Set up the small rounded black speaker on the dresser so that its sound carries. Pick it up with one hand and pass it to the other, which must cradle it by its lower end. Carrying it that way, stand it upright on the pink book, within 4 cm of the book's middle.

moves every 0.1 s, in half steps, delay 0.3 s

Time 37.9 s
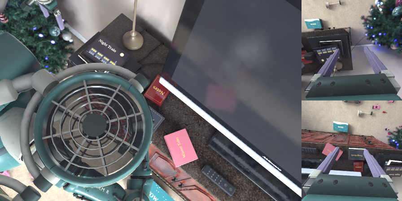C570 R510744299500600500424500565080e505686244 L423744423500600500424500565080e376684393

hold
R500496502500504502500 L507496497498496500500
R501492506500508508500 L518490493496492497500
R501482516501516516500 L537480485493482493500
R500474522500522524500 L557470476488472490500
R499466528501528529500e514504535 L571464470486466487500
R498464530500530531500e518490534 L577462470484464487500
R500462531500532533500e518486532 L577460470484462487500
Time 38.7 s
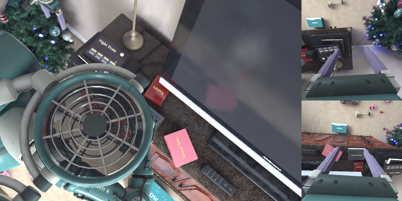C570 R510742301493600500429495570080e506688247 L427741421503600497419504559080e379683394

R500462533500532533500e516488532 L577460470484462487500
R500462531500532531500e515486529 L577460470485464485500
R500462533500532531500e513484527 L577460470485464485500
R502460533500532531500e511490528 L577460472485462485500
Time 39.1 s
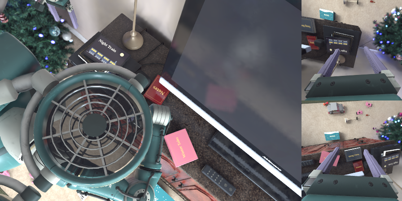C570 R510736306476597503444484581080e508687251 L439735416511599490409514540080e385682394

R502460533500532533500e509490526 L577460472484462487500
R502462533500532531500e510490524 L577460472484464487500
R502462533500532531500 L577458472485464485500
R504460533500532531500 L576458474485464485500
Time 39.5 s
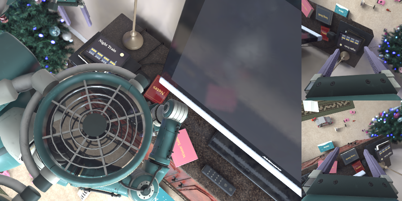C570 R510728312458590510466474590080e511685257 L454727411523596484405526515080e392681393

R504458533500530533500e506488521 L576458474485462485500
R506458536500532533500 L578460472484462487500
R504460535500532531500 L578458472485462485500
R504460535500532531500 L578458474485462485500
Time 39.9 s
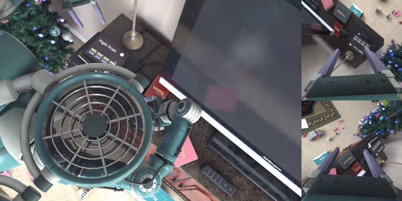C570 R510721318444580520491470595080e512684261 L468720405536592482407534490080e399680391

R506460534500532531500 L574458475484462487500
R508458536500532533500 L576458476484464487500
R508458536500532533500 L576458476485464485500
R508458534500532531500 L576460476485464485500
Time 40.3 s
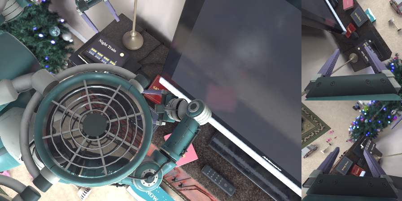C570 R511712325433566535520471594080e513682265 L484711399550585483417540460080e407678388

R508460534500532531500 L574460475485462485500
R507466530501526527500 L565464478486468487500
R506474523500520520500 L550472485490474490500
R503482515502512513500 L530484491
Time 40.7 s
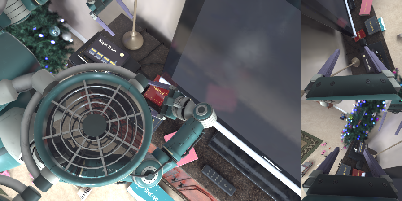C570 R513705331430553548542477588080e513682266 L497704395559580487431542441080e412676386

R501492506501506506500 L515492497498492498500
hold
hold
hold
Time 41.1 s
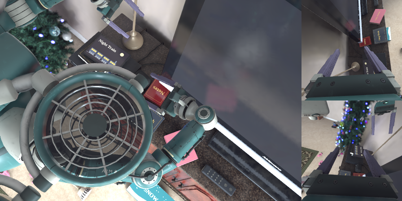C570 R514700335430543558557483581080e513683266 L507699392566575492445540427080e418674382

hold
R500504500 L500504500
R500512500e500510500 L500512500e495506503
R500520500e500520500 L500520500e495516503
R500528500e500530500 L498528500e497526504
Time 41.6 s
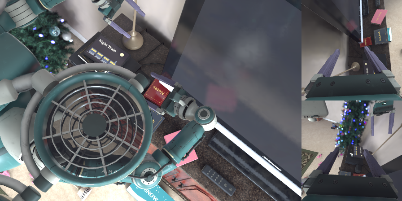C570 R514700336430542558557484580080e513683266 L507698392566575493446541426080e418674382

R500534500e500536500 L500534500e500536500
R500542500e500542500 L500544500e500544500
R500550500e500548500 L500550500e500550500
R500558500e500552500 L500558500e498556502
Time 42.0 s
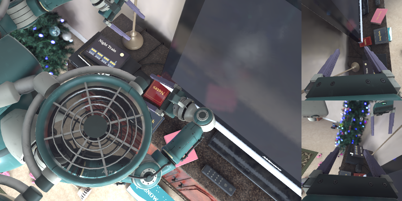C570 R514704336430542558557484580080e513686266 L507702392566575493446541426080e418677382

R500562500e498556500 L500562500e498558502
R500558500e498554500 L500558500e498556500
R500552500e500550500 L500550500e500552500
R500548500e500548500 L500546500e500550500
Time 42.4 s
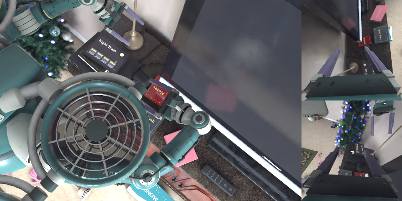C570 R514715336430542558557484580080e513698266 L507714392566575493446541426080e417688382

R500546500e500548500 L500546500e500548500
R500548500e500548500 L500548500e500548500
R500548500e500548500 L500548500e500548500
R500548500e500548500 L500550500e500548500
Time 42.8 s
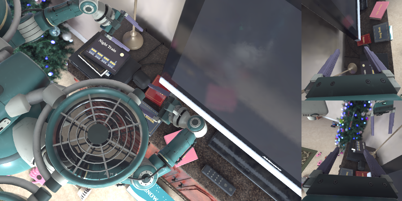C570 R514724336430542558557483580080e513707266 L507723392566575493446541426080e417698382

R500546500e500546500 L500546500e500546500
R500546500e500546500 L500544500e500546500
R500548500e500548500 L500548500e500548500
R500548500e500548500 L500548500e500548500
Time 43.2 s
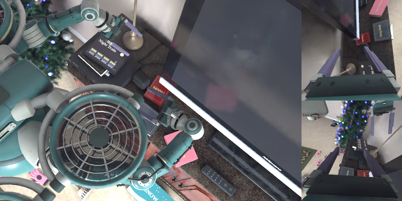C570 R514733336430542558557483580080e513716266 L507732392566575493446541426080e417707382

R500546500e500548500 L500548500e500546500
R500546500e500546500 L500546500e500546500
R500546500e500546500 L500546500e500546500
R500546500e500546500 L500544500e500546500
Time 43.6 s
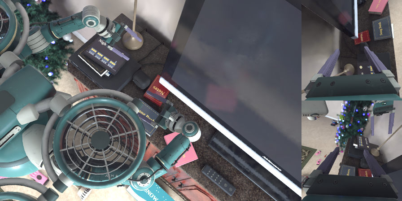C570 R514741336430542558557484580080e513723266 L507740392566575493446541426080e417714382

R500548500e500548500 L500548500e500548500
R500548500e500548500 L500548500e500548500
R500546500e500546500 L500546500e500546500
R500546500e500546500 L500546500e500546500
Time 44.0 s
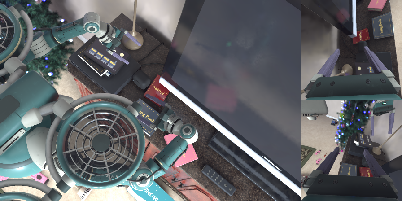C570 R514751336430542558557483580080e513734266 L507750392566575493446541426080e417725382

R500546500e500546500 L500546500e500546500
R500548500e500548500 L500548500e500548500
R500548500e500548500 L500548500e500548500
R500548500e500548500 L500548500e500548500
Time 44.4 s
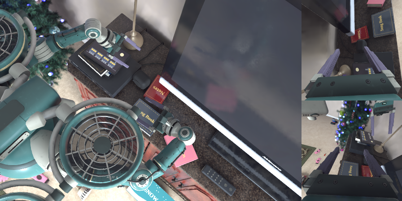C570 R514759336430542558557483580080e513740266 L507758392566575493446541426080e417731382

R500546500e500546500 L500546500e500546500
R500544500e500546500 L500544500e500546500
R500544500e500546500 L500544500e500546500
R500548500e500548500 L500548500e500548500
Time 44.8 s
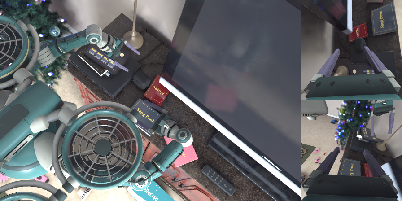C570 R514768336430542558557483580080e513749266 L507767392566575493446541426080e417740382

R500550500e500548500 L500550500e500548500
R500548500e500546500 L500548500e500548500
R500544500e500544500 L500544500e500544500
R500542500e500544500 L500542500e500542500
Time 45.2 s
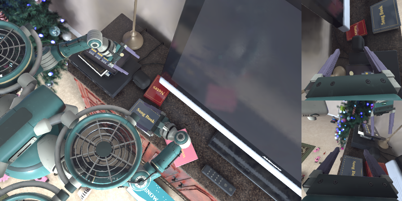C570 R514778336430542558557483580080e513760266 L507777392566575493446541426080e417751382

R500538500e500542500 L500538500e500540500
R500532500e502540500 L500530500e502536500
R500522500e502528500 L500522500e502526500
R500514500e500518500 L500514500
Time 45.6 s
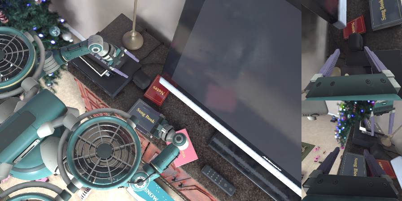C570 R514786336430542558557484580080e513769266 L507785392566575493446541426080e417759382

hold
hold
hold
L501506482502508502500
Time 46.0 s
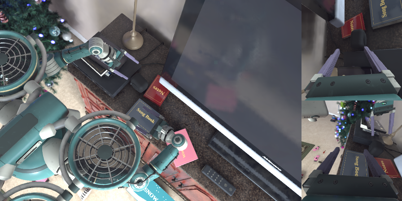C570 R514789336430542558557484580080e513772266 L507788392566575493446541426080e418763382

L503508462505516507500
L504508448506522509500
L505506450509520508500
L502506468505514505500
hold
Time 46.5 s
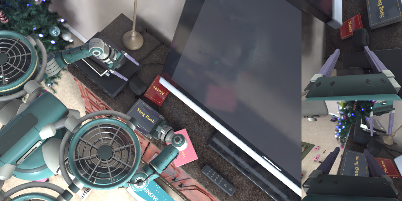C570 R514789336430542558557484580080e513772266 L507788389564576491442541429080e418763381

hold
hold
L505506495497494504500
L510516488495490505500
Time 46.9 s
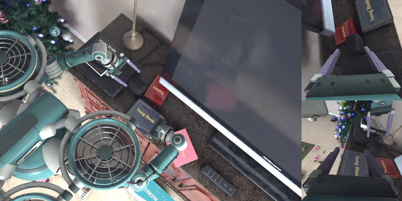C570 R514789336430542558557484580080e513773266 L508789382560579488434541437080e421762380

L524536480495488507500
L534552480495490505500
L535554484497494504500
L527542489
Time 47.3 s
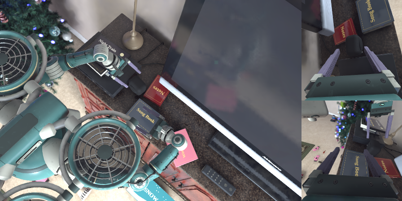C570 R514789336430542558557483580080e513773266 L510792380559580489436537433080e423762377

L508526487495498505500
L490514480490500510500
L470510464481500517500
L456510451476500522500
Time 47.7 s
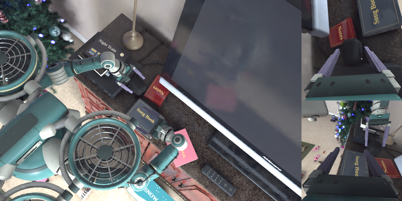C570 R514789336430542558557483580080e513773266 L515800378557581489437534430080e428763372

L449510444471500525500
L451510444471500525500
L460508454476500522500
L472506466483500515500
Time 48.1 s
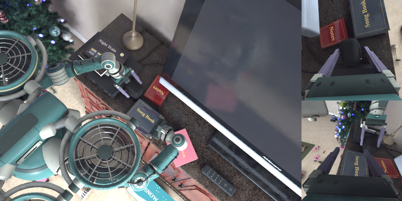C570 R514789336430542558557484580080e513773266 L508802370547586477434516427080e427764372

L483502483
L493502493
L498500498500500502500
L500500500500500502468
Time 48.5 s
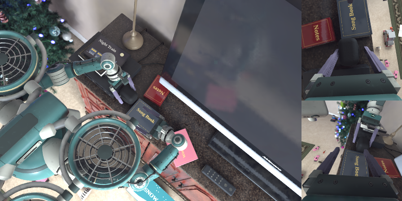C570 R514789336430542558557483580080e513773266 L502803363537587467433500426080e427765372

hold
hold
hold
hold
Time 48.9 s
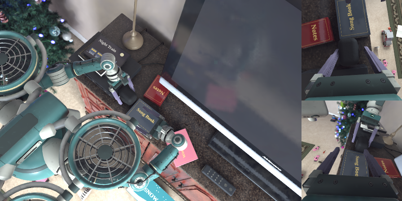C570 R514789336430542558557483580080e513773266 L502803363536587467433499426080e427765372

hold
hold
hold
hold
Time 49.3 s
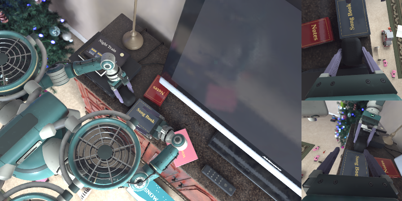C570 R514789336430542558557483580080e513773266 L502803363537587467433500426060e427765372

hold
R498500498499504504500 L500486500
R495498495500510510500 L500468498
R492498490501518518500 L500438492500502498500
R488496488500526524500 L497420481500506498500
R488496486499528528500 L491426451500514498500
R488496486499526528500 L484448424498520500500e503486496
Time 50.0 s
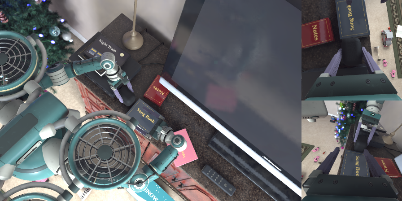C570 R513789335431539561561486578080e512774262 L502800363536587467433499426060e428762372

R492498490500518520500 L483474419498520500500
R495498495500512512500 L485490438498516500500
R498498500 L492496466498510498500
hold
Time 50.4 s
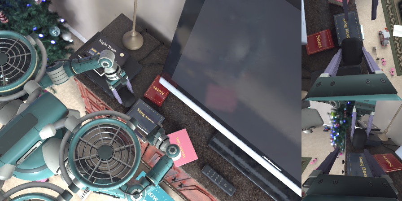C570 R511788333437528572575498566080e509774250 L500788353534587464427500432060e429758371

L498500500500502500500
hold
hold
hold
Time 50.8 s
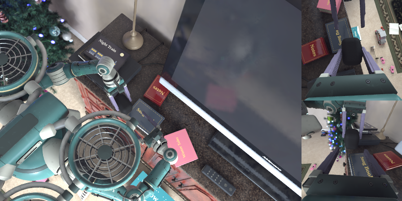C570 R511788332439526575577501563080e508773248 L498787347533586461423500436060e429759371

R490506510
R478510522 L502498500
R459518543500500498500
R448522559 L500498500
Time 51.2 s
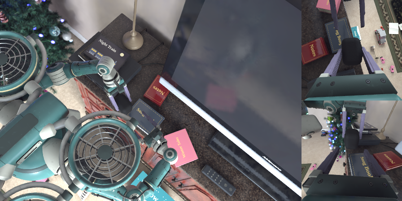C570 R510788333439526574577500564080e508773248 L498787347532586461423500437060e429759371

R442524571
R442524571
R453520556
R468514541
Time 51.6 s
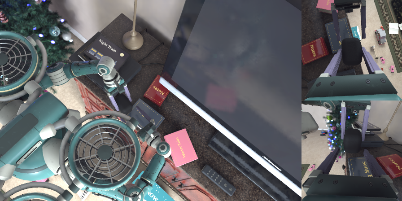C570 R503792341439527574577500564080e508776250 L498787347532587461423500437060e429759370

R484508521
hold
hold
R500500500500500500468
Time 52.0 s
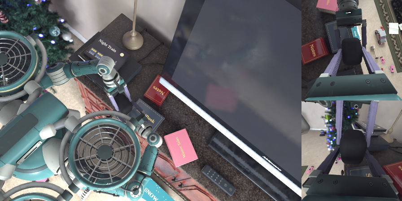C570 R494795351439526574577500564080e508781256 L498787347532587461423500437060e429759370

hold
hold
hold
hold
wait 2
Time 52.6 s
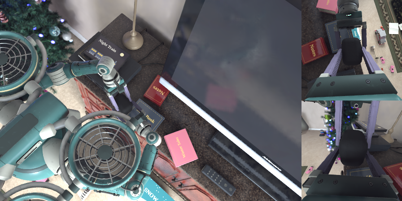C570 R494795352439526574577500564079e508782256 L498787347532586461423500437060e429759370

hold
hold
hold
L502500500500500500520
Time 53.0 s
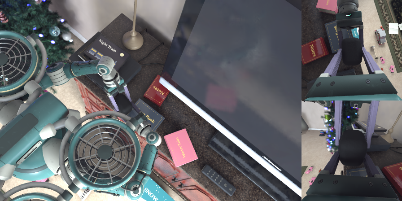C570 R494795352439526574577500564060e508782256 L498787347532586461423500437060e429759370

hold
hold
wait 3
R502498500
hold
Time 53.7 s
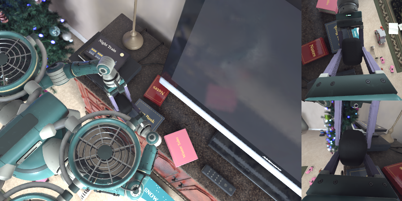C570 R494795351439526574577500564060e508782256 L498787347532586461423500437066e429759370

hold
Le506514489
Le512524478
Le516530468
Le514524470
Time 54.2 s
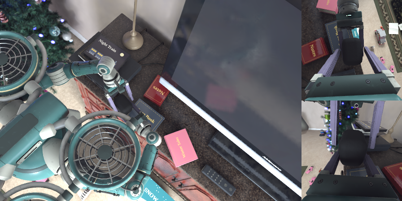C570 R494795351439527574577500564060e508782256 L498787347532586461423500437080e429759370

Le513518472
Le514516468
R502498498 L500498502e514512466
R510498492500502500500 L492486509e508504479
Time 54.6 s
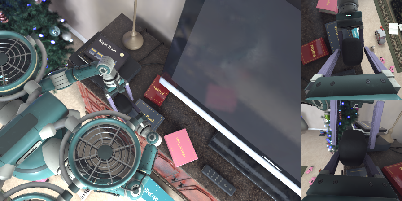C570 R494795352439526574577500564060e508781256 L498787347532586461423500437080e432764364

R524500482500506500500 L484470519
R554500463500514500500 L471442535e487464534
R583500446502524500500 L463424546e475442556
R604498436502532500500 L463424546e471440556
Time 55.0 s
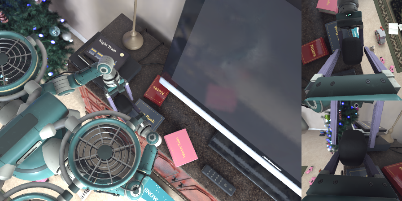C570 R495795351439527575578500563060e508781255 L497785348532586461423500437080e434765361

R612500435500538500500 L469440537e474446542
R614500436500540500500e485472450 L482464521e482468521
R613500440500540500500e483494462 Le490486512
R611498439500538500500e480510474
